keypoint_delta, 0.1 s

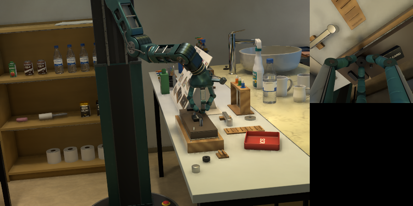R 159 460 1568, -1 100 0, -87 -1 -50, 29, tips 0 -23 152, 20 11 152, -20 11 152. Base. Camera 1373, -2 26 97, 100 7 0

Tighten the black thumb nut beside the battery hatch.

R500500500486500521515501479t500499501i502501501m500500500 B500500500
